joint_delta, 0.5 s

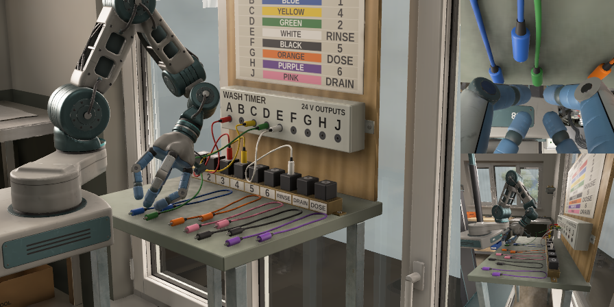R joints -34 47 22 132 34 64 89, 286 -38 49, -68 -9 -73, -42 -76 49, 27, tips 0 -23 157, 23 0 157, 0 23 157, -23 0 157. Torso joints 577. Base. Camera -643 -1367 523, 64 73 -23, 75 -66 -2

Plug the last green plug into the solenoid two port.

R512450621439510503517501t500500500i500500500m500500500r500500501 B500500500
